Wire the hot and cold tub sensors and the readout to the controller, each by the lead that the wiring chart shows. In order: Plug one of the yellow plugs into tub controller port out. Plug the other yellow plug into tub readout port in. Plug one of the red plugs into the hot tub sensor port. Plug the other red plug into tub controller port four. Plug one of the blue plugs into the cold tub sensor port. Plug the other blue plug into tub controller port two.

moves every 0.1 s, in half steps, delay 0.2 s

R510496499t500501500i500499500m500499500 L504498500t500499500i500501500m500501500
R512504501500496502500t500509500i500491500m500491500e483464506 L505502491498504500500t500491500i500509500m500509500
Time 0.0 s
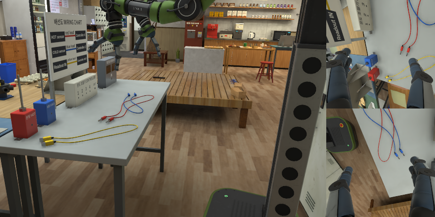C518 R478544627500600500407500537126t500425646i512574647m488574647e541457615 L434543552456588518582548468126t500575645i512426647m488426647e525488516

R519518506500492504500t500512500i500488500m500488500e477440509 L510508479496510498500t500488500i500512500m500512500
R523524510502488504500t500511500i500489500m500489500e483452508 L512514466494514499500t500489500i500511500m500511500
R521518508t500510499i500490499m500490499e494484505 L514516462492516499500t500489500i500511500m500511500
Rt500511500i500489500m500489500e502506502 L511512473t500489500i500511500m500511500
Rt500511500i500489500m500489500 Lt500489500i500511500m500511500
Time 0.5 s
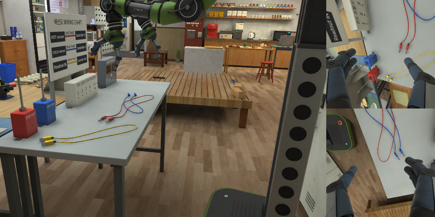C518 R480547629499600501405498532107t500437646i512561647m488561647e538449616 L435545549457589518580546462108t500563646i512438647m488438647e526489515

Rt500512500i500488500m500488500 Lt500489500i500511500m500511500
Rt500511500i500489500m500489500 Lt500489500i500511500m500511500
Rt500511500i500489500m500489500 Lt500489500i500511500m500511500
Rt500511500i500488500m500488500 Lt500489500i500512500m500512500
Rt500512500i500488500m500488500 Lt500489500i500512500m500512500
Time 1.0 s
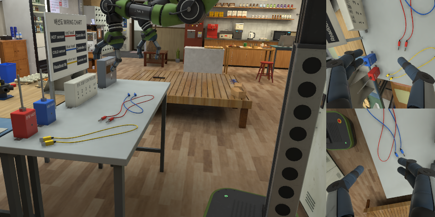C518 R480548629499600501405498531074t500454646i512545647m488545647e538448616 L436546546458589518579545458075t500547646i512455647m488455647e527490514

Rt500512500i500488500m500488500 Lt500488500i500512500m500512500
Rt500512500i500488500m500488500 L506496499t500488500i500512500m500512500
Rt500513500i500488500m500488500 Lt500487500i500513500m500513500
Rt500506499i500495499m500495499 L506496499t500497499i500503499m500503499
Rt500502500i500498500m500498500 Lt500488496i500509497m500509497
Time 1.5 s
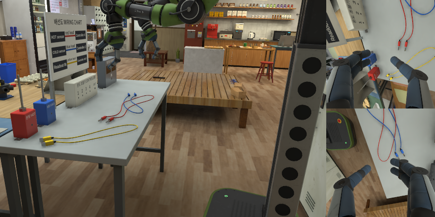C518 R480548629499600501405498531040t500471646i512528647m488528647e538448616 L436546546458589518579546458041t500530646i512471647m488471647e528491514

Rt500505499i500496499m500496499 Lt500497499i500502499m500502499
Rt500515495i500488497m500488497 Lt500488497i500510498m500510498
Rt500501500i500499500m500499500 Lt500482493i500515496m500515496
Rt500508497i500493498m500493498 Lt500501501i500499501m500499501
Rt500494503i500503502m500503502 Lt500507503i500496502m500496502
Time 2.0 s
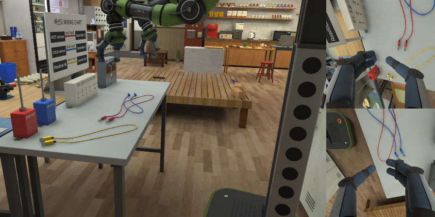C518 R480548629499600501405498531015t500485643i512517645m488517645e538448616 L436546546458589518579545458013t500514642i512484644m488484644e528491514

R506498499500498502500
R504504502498496504500t500495502
R503510506499492506500
R501518512499488508500
R500524514499484510500e526556501
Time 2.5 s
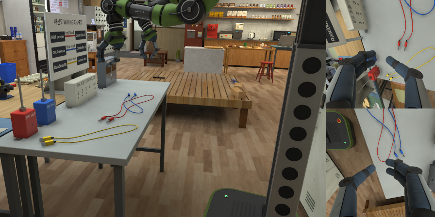C518 R480549629497600500405497530023t500479646i512520647m488520647e538448616 L436546546458589518579545458023t500521645i512481646m488481646e528491514

R500530518499480512500e532564500
R502534520500476516500e532572500
R504538522502472518500e538574500
R511540523502470518500e544576499
R515542525502466518500
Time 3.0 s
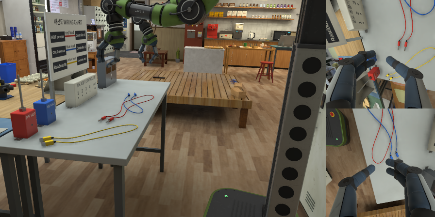C518 R478556633489599499402489516024t500479645i512520647m488520647e543460617 L436546546458589518579545458023t500521645i512480646m488480646e528491514

R521540528504462518500
R527538527506460517500
R537536526508458517500
R547530525508456515500
R559526526509454513500
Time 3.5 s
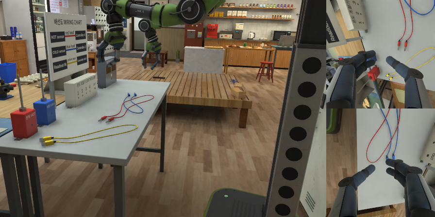C518 R482566640475597496404475484024t500479645i512520647m488520647e559482616 L436546546458589518579545458023t500521645i512480646m488480646e528491514

R573520522511454511500
R587516519515454506500
R600512513514454502500
R616508509514456498500
R629506504513460494500
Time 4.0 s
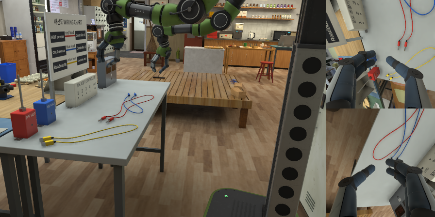C518 R495570644470595494417471453024t500479645i512520647m488520647e576497612 L436546546458589518579545458023t500521645i512480646m488480646e528490514

R640502497513464491500
R646498492511466487500
R646492488510470483500
R643486486508472483500
R637478485508474483500
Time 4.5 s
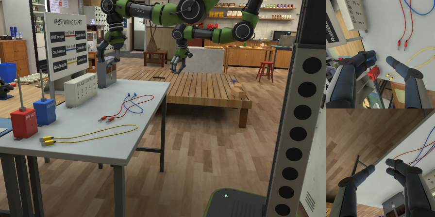C518 R525571645478597495433481428024t500479645i512520647m488520647e604510604 L436546546458589518579545458023t500521645i512480646m488480646e528490514

R629474484506478483500
R619470485506480483500
R607468484506482485500
R595468485505484487500
R583470487505488487500
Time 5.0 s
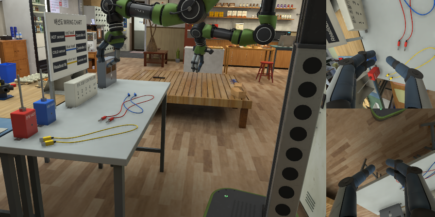C518 R554566642491600497446493416024t500479645i512520647m488520647e627512595 L436546546458589518579545458023t500521645i512480646m488480646e527490514

R567474489503490490500
R553478492503492492500
R538484494501494494500
R524490497
hold
